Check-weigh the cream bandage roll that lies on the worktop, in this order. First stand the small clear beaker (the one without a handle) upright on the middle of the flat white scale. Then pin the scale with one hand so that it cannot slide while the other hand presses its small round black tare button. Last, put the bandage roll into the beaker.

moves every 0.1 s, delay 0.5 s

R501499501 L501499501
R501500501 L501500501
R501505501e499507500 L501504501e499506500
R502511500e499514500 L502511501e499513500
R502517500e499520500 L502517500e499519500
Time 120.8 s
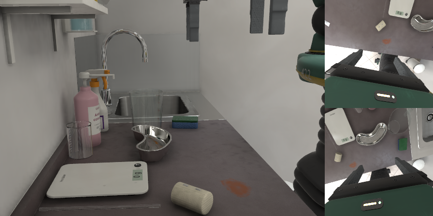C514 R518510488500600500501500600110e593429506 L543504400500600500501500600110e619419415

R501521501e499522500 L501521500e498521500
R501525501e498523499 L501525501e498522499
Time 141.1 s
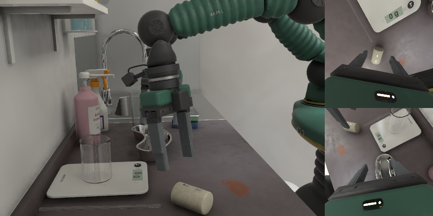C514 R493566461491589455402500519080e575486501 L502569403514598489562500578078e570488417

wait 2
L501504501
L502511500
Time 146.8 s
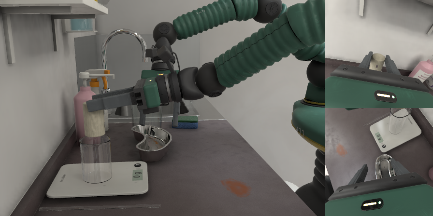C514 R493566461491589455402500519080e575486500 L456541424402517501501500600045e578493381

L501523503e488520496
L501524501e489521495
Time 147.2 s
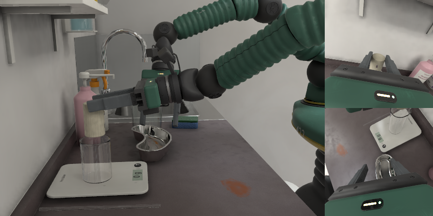C514 R493566461491589455402500519080e575487501 L456543424402518501501500600045e577495381

L502514501
L502508501
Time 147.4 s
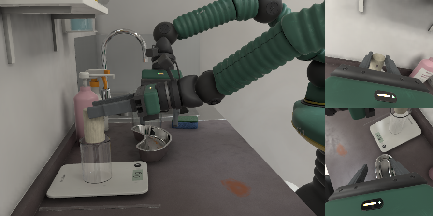C514 R493566461491589455402500519080e575487501 L455548425402518501501500600045e574498380

L501501501500500500513
hold
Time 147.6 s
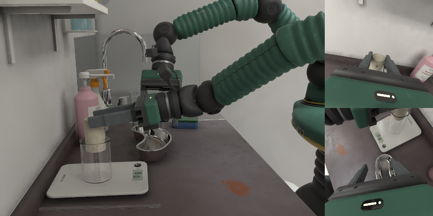C514 R493566461491589455402500519080e575487501 L455554425402517501501500600045e573502379

hold
hold
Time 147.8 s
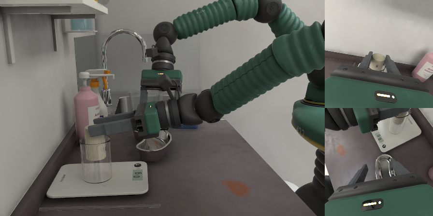C514 R493566461491589455402500519080e575486501 L455558425402518501501500600045e571505378

hold
hold
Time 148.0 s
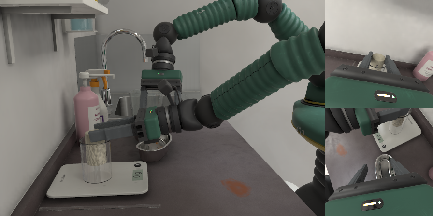C514 R493566461491589455402500519080e575486501 L455559425402517501501500600045e571505378

hold
hold
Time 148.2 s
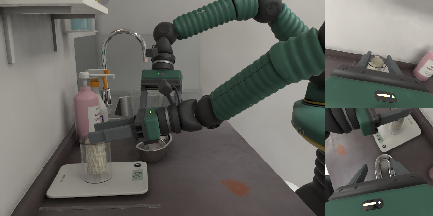C514 R493566461491589455402500519080e575486501 L455559425402518501501500600058e571505378

hold
hold
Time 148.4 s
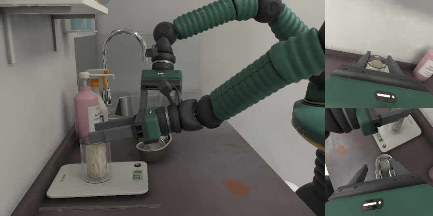C514 R493566461491589455402500519080e575486501 L455559425402518501501500600058e571505378

L507490501
L514482501500500500522
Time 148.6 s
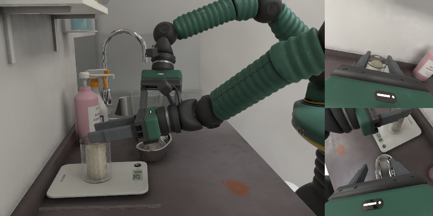C514 R493566461491589455402500519080e575486501 L455559425402518501501500600058e571505378

L527476501
L539474500e525472494
L548476501e530472494
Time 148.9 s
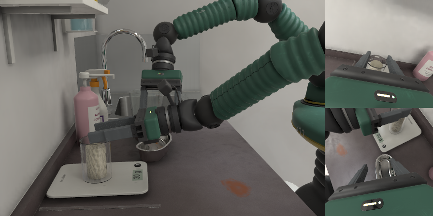C514 R493566461491589455402500519080e575486501 L455559425402518501501500600058e571505378

L549482500e530474496
L539488500e523480498
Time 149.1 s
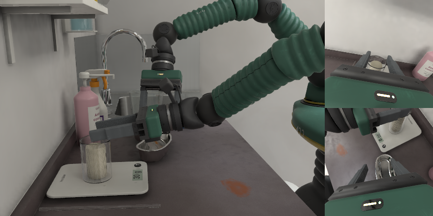C514 R493566461492589455402500519080e575486501 L458556425402518501501500600065e573502378

L526491500e515487499
L513495501
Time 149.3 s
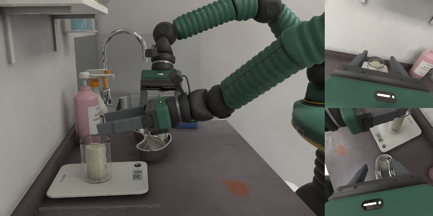C514 R493566461492589455402500519080e575486501 L466551424402518501501499600080e579495377

hold
hold
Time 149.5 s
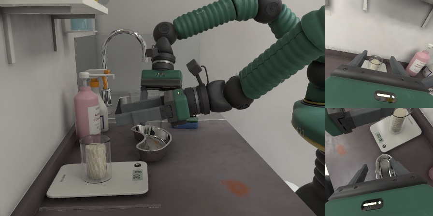C514 R493566461492589455402500519080e575487501 L476547424402518501501499600080e586489376

hold
hold
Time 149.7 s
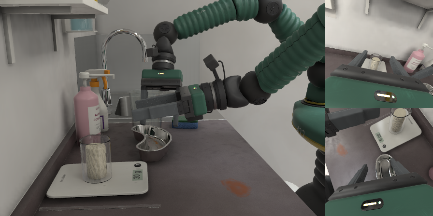C514 R493566461492589455402500519080e575487501 L482545424402518501501500600080e590486376

hold
hold
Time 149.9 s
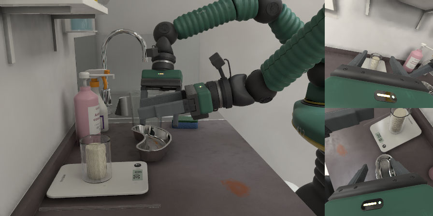C514 R493566461492589455402500519080e575487501 L483545424402518501501499600080e590486376

hold
hold
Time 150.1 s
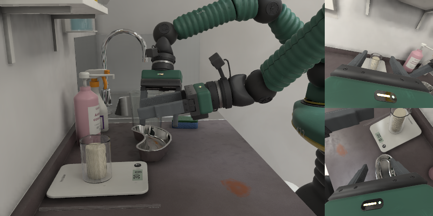C514 R493566461492589455402500519080e575487501 L483545424402518501501499600080e590486376

hold
hold
